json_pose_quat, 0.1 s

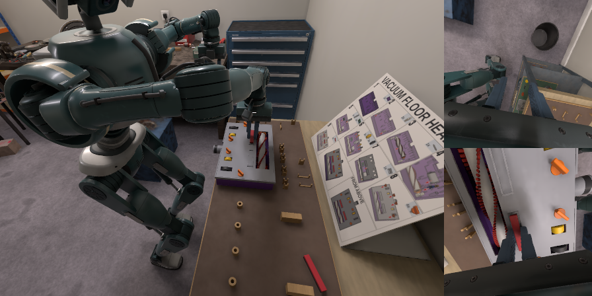R 444 41 68, 0 0 -100, -100 1 0, 11. L 260 346 165, 0 1 -100, 100 0 0, 40. Base. Camera 430 -528 507, -13 74 -66, 99 14 -4
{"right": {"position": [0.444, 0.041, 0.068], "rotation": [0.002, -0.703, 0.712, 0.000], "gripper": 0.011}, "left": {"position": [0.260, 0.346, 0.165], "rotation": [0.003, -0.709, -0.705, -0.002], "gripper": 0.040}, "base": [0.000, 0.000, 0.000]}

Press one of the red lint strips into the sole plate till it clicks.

{"right": {"gripper": 0.000}}
